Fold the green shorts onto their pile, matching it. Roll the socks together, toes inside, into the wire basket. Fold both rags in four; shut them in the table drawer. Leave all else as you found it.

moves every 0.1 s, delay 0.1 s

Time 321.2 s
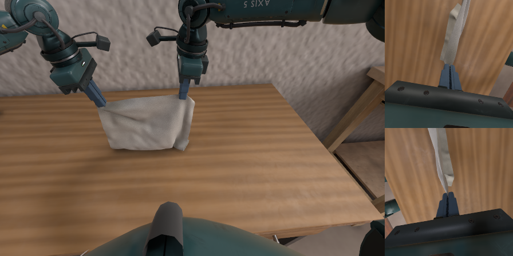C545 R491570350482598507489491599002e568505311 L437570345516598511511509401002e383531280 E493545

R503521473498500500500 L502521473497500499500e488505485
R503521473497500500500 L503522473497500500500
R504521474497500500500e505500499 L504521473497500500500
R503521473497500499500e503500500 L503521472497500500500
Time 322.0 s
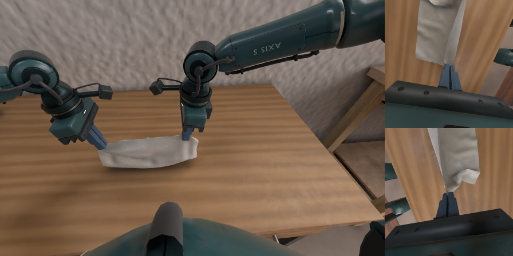C545 R494588328483599501489497599002e572506311 L439587322516599504511502401002e374536268 E493545

R502512484499500500500 L502511484498500500500
R501506492499500500500 L501506492
L500503497
hold
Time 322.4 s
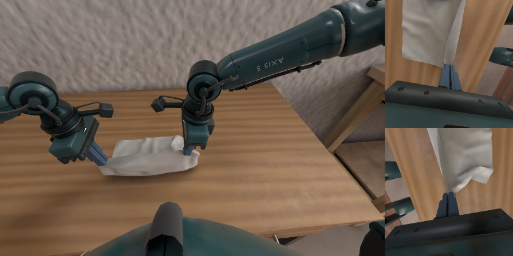C545 R494593321483599499489499599002e572507312 L440593315517599502511500401002e372538265 E493545

L500500500
hold
hold
hold
hold
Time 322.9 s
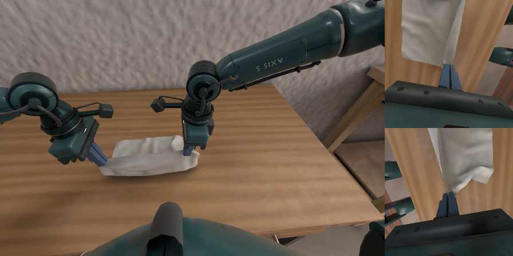C545 R494593321483599499489500599002e572507312 L440593314517599502511500401002e372539265 E493545

R499500505498500500500 L499500505499500500500
R498500511497500500500 L498499511498500500500
R497500518496500500500 L497500518496500499500
R496500522495500499500 L496500523495500499500
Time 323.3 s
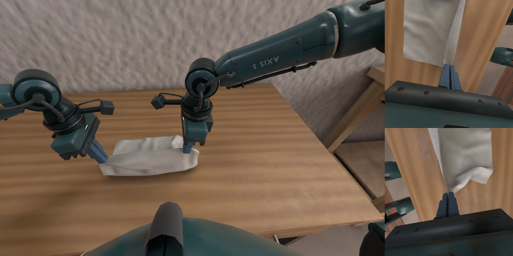C545 R494593323483598496489502599002e572509312 L439593317517599500511498401002e373539266 E493545

R495500525495500499500 L495500526494500500500
R495500526495500500500 L495500526495500500500
R496502525495500500500 L496502525495500499500
R496506524495500499500 L496506524496500499500
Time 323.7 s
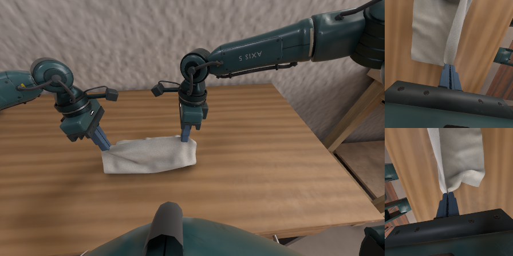C545 R492593334484598488489510599002e569514315 L437593328518598492511490401002e378539274 E493545

R496511523496500499500 L496510523496500500500
R496514522496500500500 L496514522496500500500
R497516521496500500500 L497516521496500500500
R497517520497500500500 L497518520497500500500
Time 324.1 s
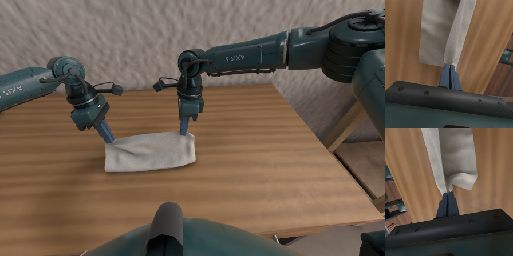C545 R490598343485597482489517598002e563521318 L436598338519597486511483402002e384541281 E493545

R497518519497500499500 L497519519497500500500
R497519518497500499500 L497519518497500499500
R497520517497500500500 L497519517497500499500
R498521517497500500500 L498520516497500500500
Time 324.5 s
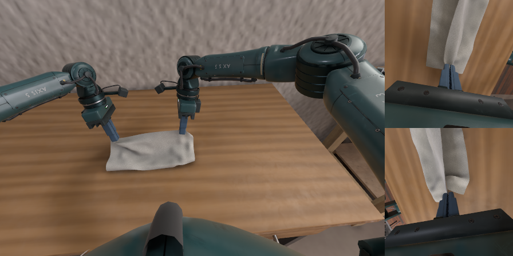C545 R489606351486596477489522597002e555530319 L435606345520596480511478403002e391545287 E493545

R498522516497500500500 L498521516497500500500
R498522514498501500500 L498522514498500500500
R499519511498500499500 L499519511498500500500
R499513507 L500513508
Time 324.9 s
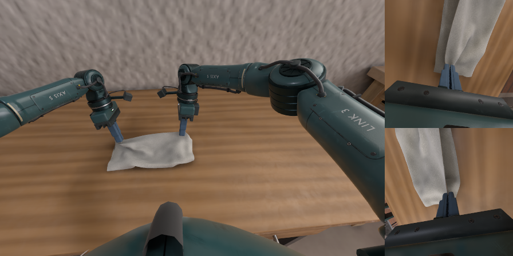C545 R489615357486595472490526596002e546539319 L434614351520595476510474404002e399549293 E493545

R499507503500500500500 L500507504
hold
hold
hold
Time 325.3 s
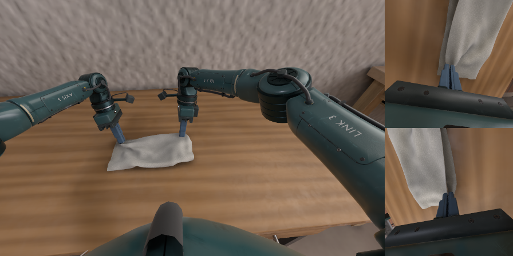C545 R488617358486595472489527596002e542543318 L434617353520595476510473404002e403551295 E493545

hold
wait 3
R500502503 L499502502
R500504504 L499504503
R500505504 L499505504
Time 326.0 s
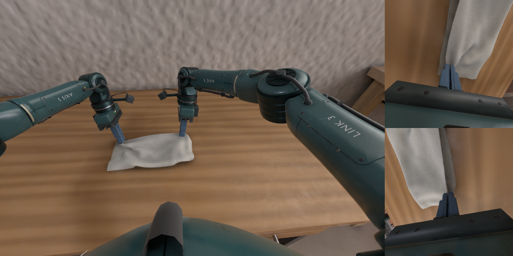C545 R488618359486595472489527596002e542544318 L434617353520595476510473404002e403551295 E493545

R500504504 L499505504
R500502503
hold
hold
